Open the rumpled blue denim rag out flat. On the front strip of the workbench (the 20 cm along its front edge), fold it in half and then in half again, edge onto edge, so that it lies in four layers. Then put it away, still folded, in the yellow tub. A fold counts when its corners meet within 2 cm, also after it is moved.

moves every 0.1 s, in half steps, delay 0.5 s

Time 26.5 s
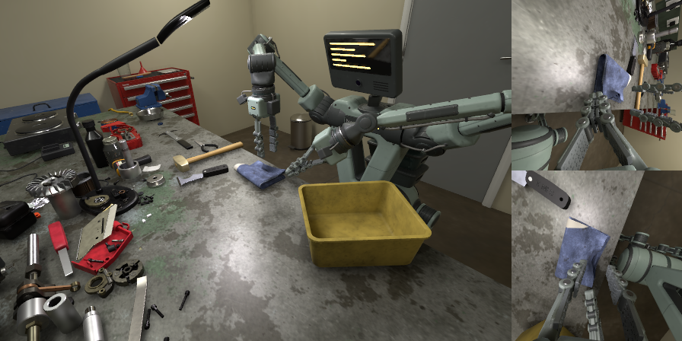C530 R504583429500600500572500569041e506521515 L522594411429564528440423523000e638535356

R483496488500438500500e485518484
R486498488500440500500
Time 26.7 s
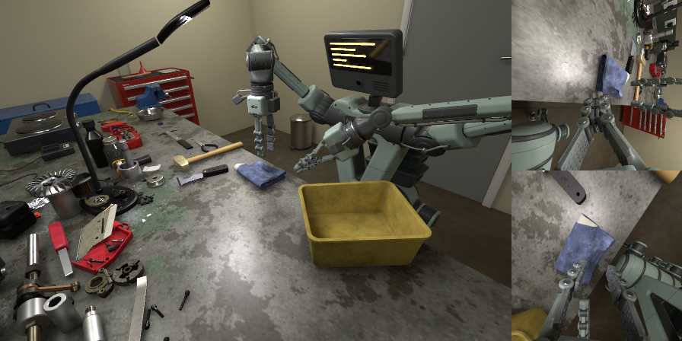C530 R503581428500600500555500584041e505522514 L527590409429564529440423524000e646539355

R486502488501442501500
R486506488499444501500
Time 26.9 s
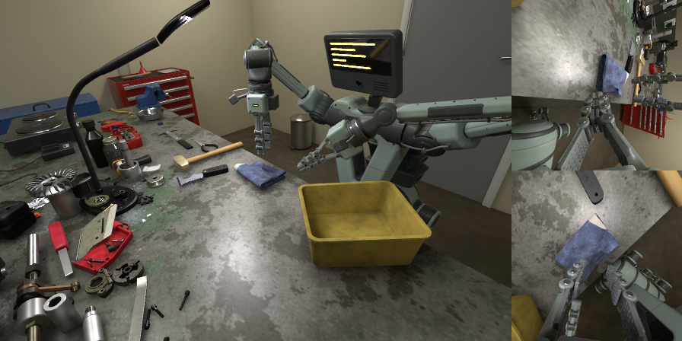C530 R501580427500600499534500594041e503524513 L529590409429564528440423524000e648540355

R489508491500446500500
R492510494500450500500e490512493
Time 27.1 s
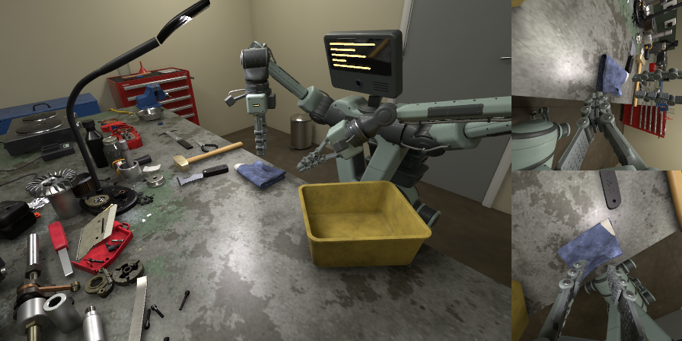C530 R500580426500600500511500599041e501526511 L529590409429564528440423524000e649540355

R494512494500456500500e493510496
R497508497500472500500
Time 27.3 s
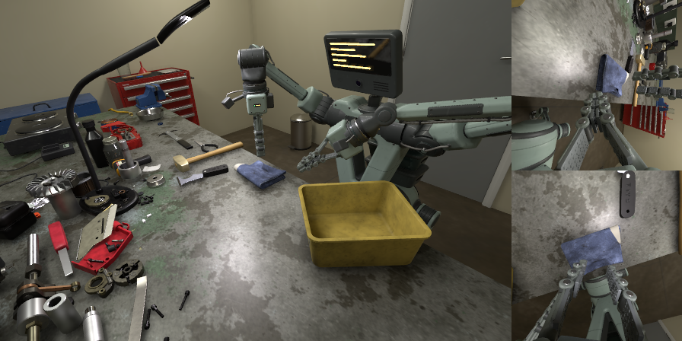C530 R498579425500600500488500599041e500528510 L529589409429564528440424524000e649540355

hold
hold
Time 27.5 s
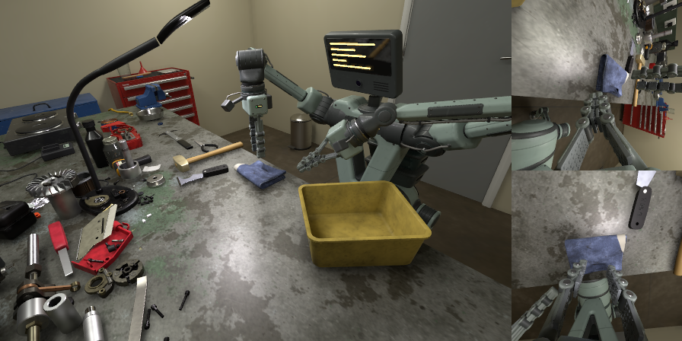C530 R497580424500600500467500595041e498531508 L529590409429564528440424524000e648540355

hold
R500526500
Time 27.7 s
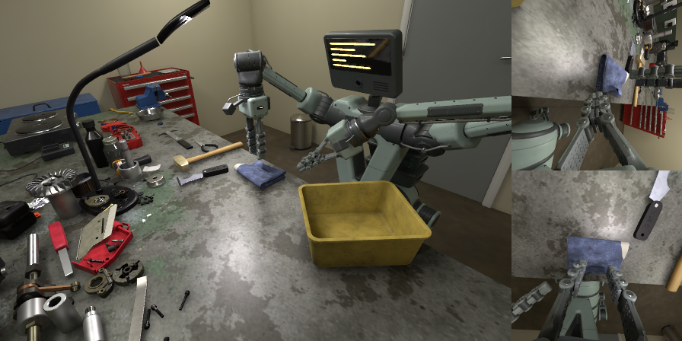C530 R496581423500600500450500587041e497532507 L529589409429564528440424524000e648540355

R500550500
R500560500500502500500
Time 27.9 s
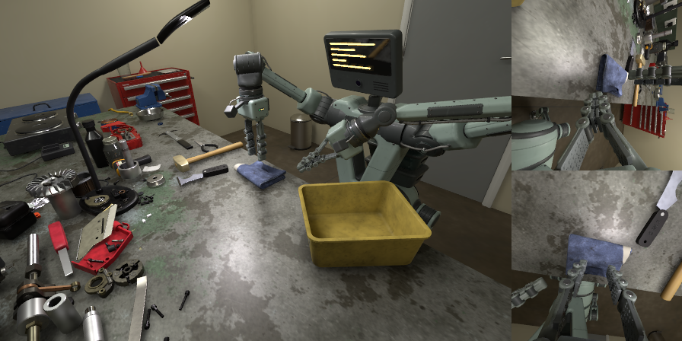C530 R495582423500600500443500582041e496533507 L529590409429564529440424524000e648540355

R500556500
R499546501e493510504
R500532500500500500490
